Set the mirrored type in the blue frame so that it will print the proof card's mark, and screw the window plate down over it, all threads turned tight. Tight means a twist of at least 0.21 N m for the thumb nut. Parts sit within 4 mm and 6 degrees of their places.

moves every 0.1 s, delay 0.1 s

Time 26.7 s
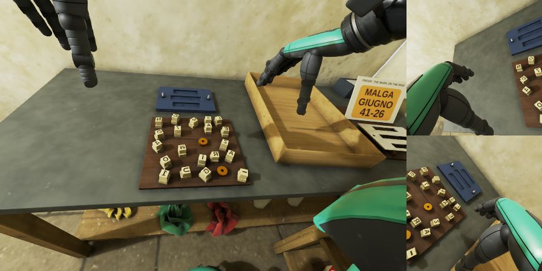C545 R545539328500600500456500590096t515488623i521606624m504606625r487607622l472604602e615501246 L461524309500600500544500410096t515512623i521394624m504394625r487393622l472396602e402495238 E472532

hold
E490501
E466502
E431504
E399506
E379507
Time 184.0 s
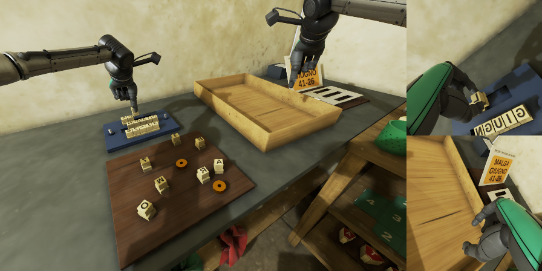C536 R570539380501600498546501589020t516522624i515571626m507543574r490541566l478539560e574508276 L434562386498600500553501415006t515469624i516440625m506455563r490457555l478458551e417513283 E503514

L501512500
L499513500
L499510500t503481493
L500508500
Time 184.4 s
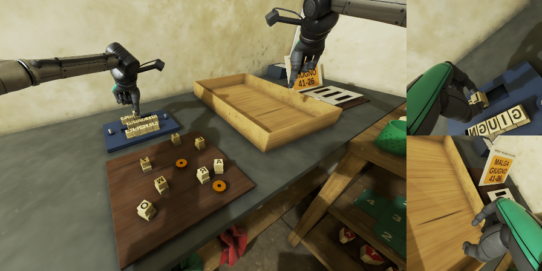C536 R570540380501600498546501589020t516522624i515571626m507543574r490541566l478539560e574508276 L434567386497600500554502416006t515469624i516440625m506455563r490457555l478458551e418515284 E503514

L501508499
L499506498
L497504498
hold
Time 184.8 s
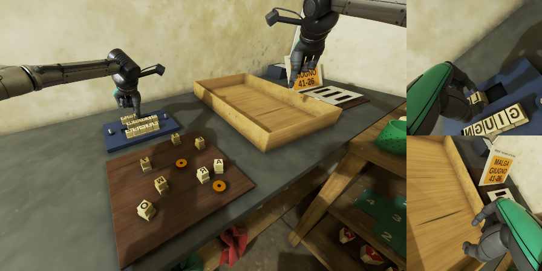C536 R570540380501600498546501589020t516522624i515571626m507543574r490541566l478539560e574508276 L434570386497600500554502416006t516469624i516439625m506455563r490457555l478458551e417516284 E503514

L499501499
L500500499
hold
hold
Lt502486496i502514495
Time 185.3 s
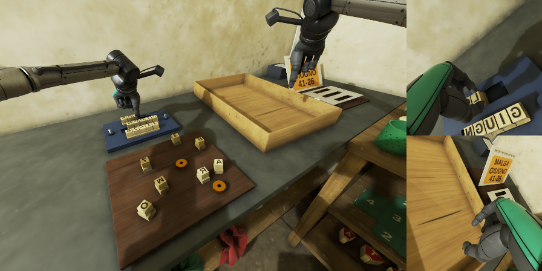C536 R570540380501600498546501589020t516522624i515571626m507543574r490541566l478539560e574508276 L433570385497600500554502416006t516468624i516439625m506455563r490457555l478458551e417516284 E503514

Lt501495499i501505499
Lt500501500i500499500
Lt500501500i500499500
Lt500502500i500498500
Lt500502500i500498500
Lt500506500i500494500m500500502r500501501l500501501
Lt499506500i499493500m500501505r500501502
Lm500501506r500502506l501502505
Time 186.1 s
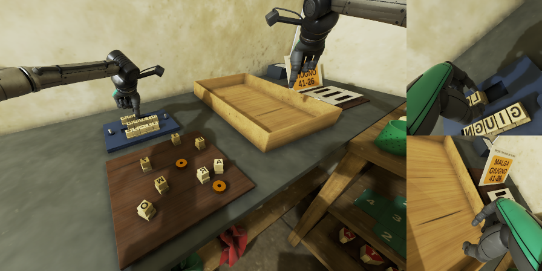C536 R570540380501600498546501589020t516522624i515571626m507543574r490541566l478539560e574508276 L433570385497600500554502416014t516474624i516434626m506455563r490457556l478459551e417516284 E503514

Lm500500506r500501504l501501504
Lm500500506r500502507l501501506
L500499500m500500502
L500498500m500500502r500501505l500501504
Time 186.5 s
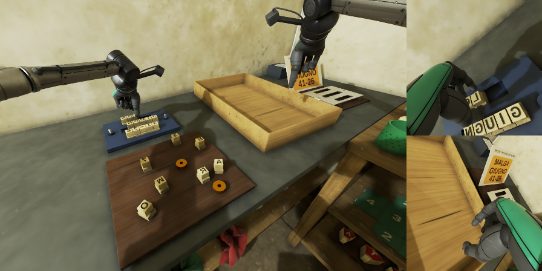C536 R570540380501600498546501589020t516522624i515571626m507543574r490541566l478539560e574508276 L433570385497600500554502416019t515477624i515429626m506456571r490460563l479460557e417516284 E503514

L501496500m500500502l500500502
L500493499l500500501
L500488499
L500483499500501500500m500501501e502490498
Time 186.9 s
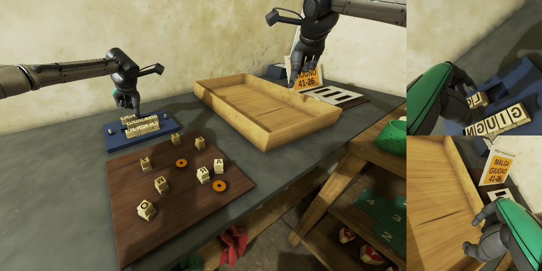C536 R570540380501600498546501589020t516522624i515571626m507543574r490541566l478539560e574508276 L433568385497600500554502416019t515477624i515429626m506456573r490460566l479461559e417516284 E503514

L502483496500504500500e497489496
L504486490500508500500
L506491482500514500500
L509493476500519500500
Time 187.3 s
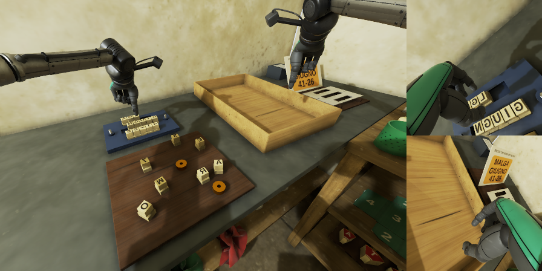C536 R570540380501600498546501589020t516522624i515571626m507543574r490541566l478539560e574508276 L434563383497600501548502412019t515477624i515429626m507457574r490460566l479461559e415513282 E503514

L512495469500525499500
L515495462499530499500
L517496456499535499500e459502469
L519497453499538499500e462505468
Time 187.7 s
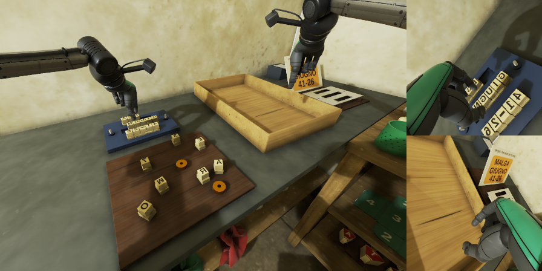C536 R570540380501600498546501589020t516522624i515571626m507543574r490541566l478539560e574508276 L440561370497600502513502401019t515477624i515429626m507457574r490460566l479461559e400511273 E503514

L519499451499540499500e466510470
L519498450498541499500e471512472
L519500449498541499500
L520501450498541499500
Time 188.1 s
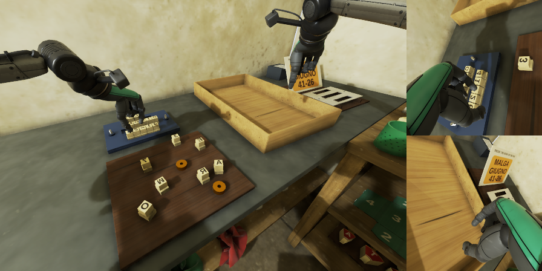C536 R570540380501600498546501589020t516522624i515571626m507543574r490541566l478539560e574508277 L447560350498600502459501409019t515477624i515429626m507457574r490460566l479461559e386514261 E503514

L520500451498540499500
L520499450498540499500
L520499450498541499500e494508492
L520500450498541499500e496505496
